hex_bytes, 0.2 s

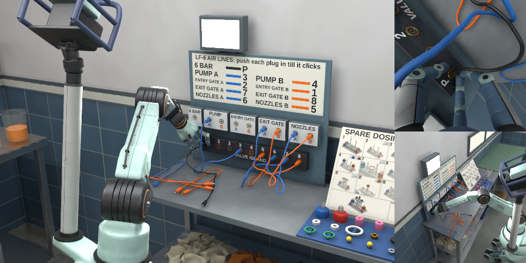R -7 716 1924, 52 77 36, -83 36 43, 16, tips 0 -32 147, 6 3 146, -8 4 147. Base. Camera 1677, -1 32 95, 100 3 0

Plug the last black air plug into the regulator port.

80284071A800800800E50800800800800800800800800800800800800
